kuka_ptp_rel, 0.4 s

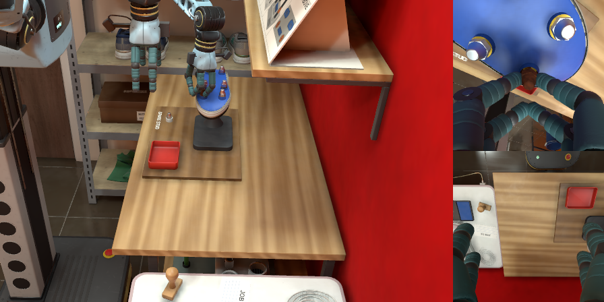R joints -18 137 32 128 -50 68 141, 359 -200 418, 0 0 -100, 0 100 0, 112, tips 19 -66 131, 19 66 131, -19 66 131, -19 -66 131. L joints 81 25 -94 85 -89 82 -1, 472 62 234, -12 -7 -99, 49 -87 0, 11, tips 18 14 130, 19 -13 131, -19 -5 128, -19 5 127. Torso joints 813. Base. Camera 496 -1264 940, 4 82 -57, 100 -2 5

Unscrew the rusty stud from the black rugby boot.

L: PTP_REL {A1 -0.27, A2 0.84, A3 0.31, A4 1.20, A5 -0.86, A6 -1.72, A7 12.75}
L: GRIP(0.0)
L: SET_thumb({thumb_x 0.7, thumb_y 3.9, thumb_z 2.9})
L: SET_index({index_x -1.0, index_y -5.8, index_z 4.9})
L: SET_middle({middle_x 0.0, middle_y -5.8, middle_z 4.9})
L: SET_ring({ring_x 0.0, ring_y 5.7, ring_z 4.9})
